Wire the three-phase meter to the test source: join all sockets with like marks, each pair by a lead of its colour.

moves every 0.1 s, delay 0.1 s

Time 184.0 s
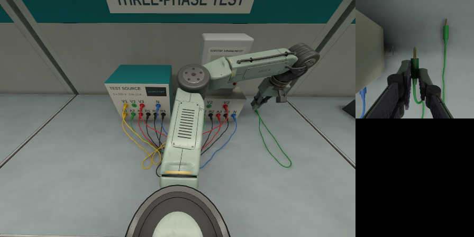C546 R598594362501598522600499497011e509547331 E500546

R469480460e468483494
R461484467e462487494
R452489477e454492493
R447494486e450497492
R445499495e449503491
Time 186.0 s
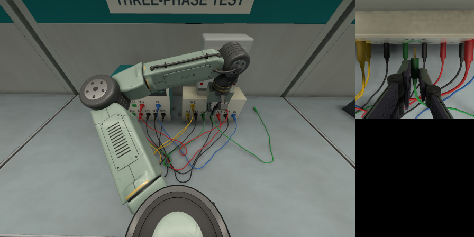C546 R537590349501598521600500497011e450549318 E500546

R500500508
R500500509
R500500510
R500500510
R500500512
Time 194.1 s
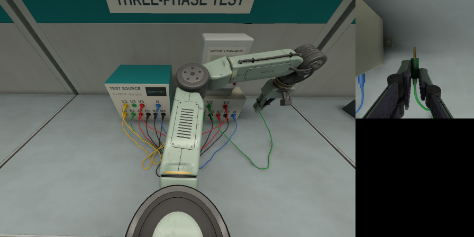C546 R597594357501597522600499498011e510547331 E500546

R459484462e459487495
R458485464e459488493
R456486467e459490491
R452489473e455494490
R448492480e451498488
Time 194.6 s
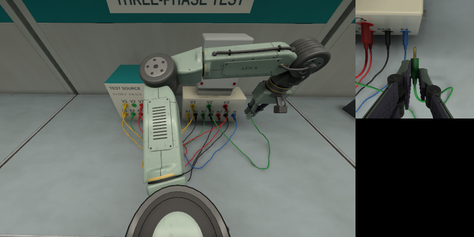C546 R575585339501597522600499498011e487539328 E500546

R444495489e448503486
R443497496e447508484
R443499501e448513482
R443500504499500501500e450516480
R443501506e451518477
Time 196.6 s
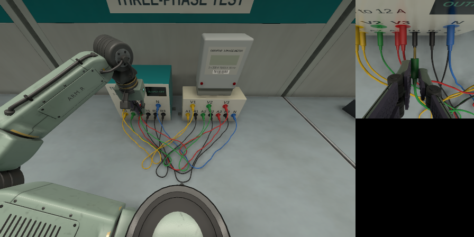C546 R455585345501598521600499497011e411557259 E500546

R468508510e498508496
R481512513
R492513513
R498510510
R500505505
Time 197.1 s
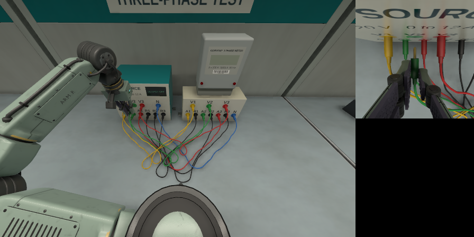C546 R445590350501598521600500497011e411560259 E500546

hold
hold
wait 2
R501500504
R501500507
R501500508
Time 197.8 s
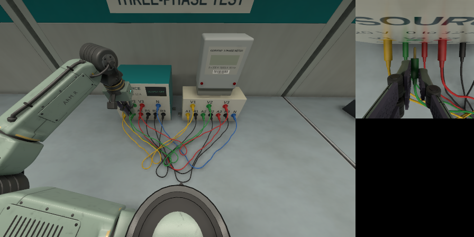C546 R445590351501598521600500497011e411561260 E500546

R500499507
R500499508
R500500510
R500501511
R500501512
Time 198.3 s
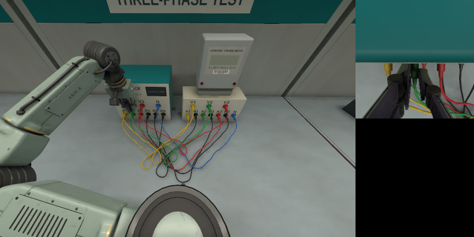C546 R445590355500598521600500497011e412561264 E500546

R501501511
R501501512
Re501497503
hold
R500501504
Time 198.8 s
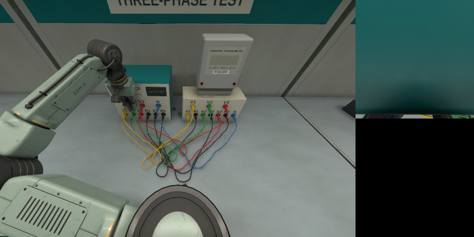C546 R445590358500598519600500497011e412560268 E500546

R500501500
hold
R501500500
hold
hold
R501500500500500499510
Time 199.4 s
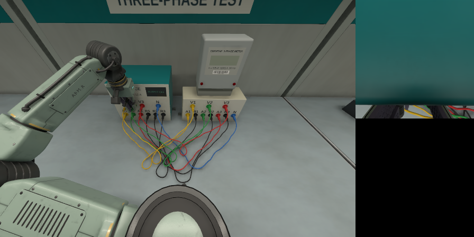C546 R445591357500598521600500498011e412560266 E500546

R501500500500500500508
hold
hold
R499497499
R499491497
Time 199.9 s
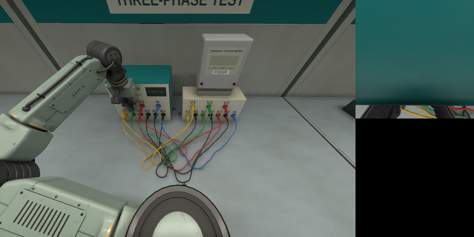C546 R445591357500598521600500498019e412560266 E500546

R501482493
R503475489
R510474482500500500513e502485491
R522480475e501487487
R531487470e501490487
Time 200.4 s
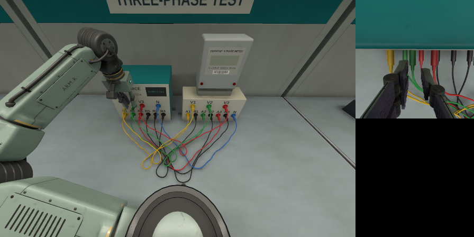C546 R448580351500598521600500498021e413554262 E500546

R537491467e501491488
R539493466e501491489
R540494466e502489491
R540494466e502489493
R540494465e503488495
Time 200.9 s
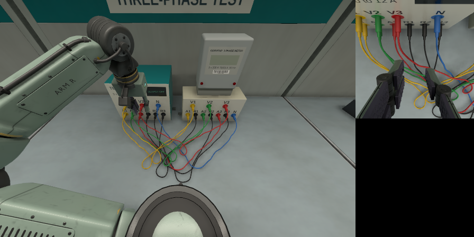C546 R467575334500598522600501498032e413549257 E500546

R539494466e504487497
R536495468e505486498
R531496473e505487499
R526496478e505488500
R520497484e504491501
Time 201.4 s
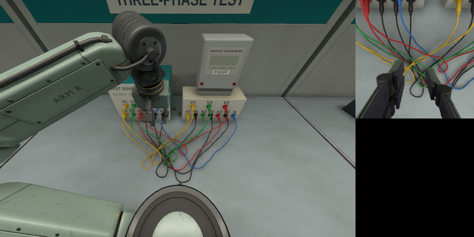C546 R484573319499598522600501498032e416543255 E500546

R513498489e503494501
R508499493
hold
hold
hold
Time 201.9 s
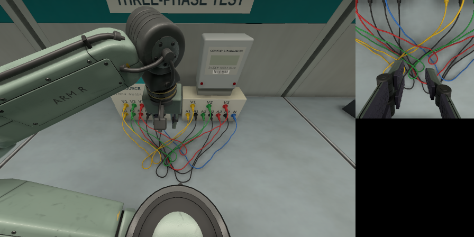C546 R490571313500598521600501498032e417539256 E500546

hold
hold
hold
hold
hold
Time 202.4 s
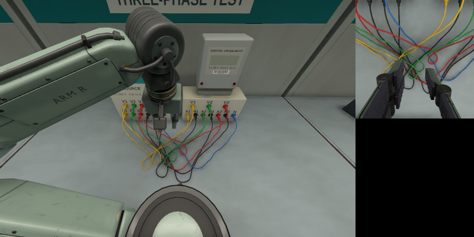C546 R490571314500598521600500497032e417539256 E500546

hold
hold
hold
hold
hold
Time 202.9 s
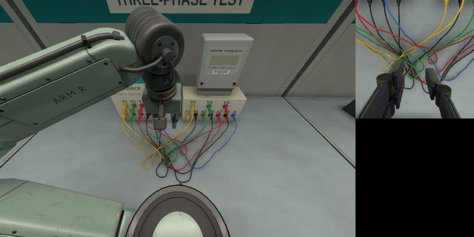C546 R490571314500598521600500497032e417539256 E500546

done
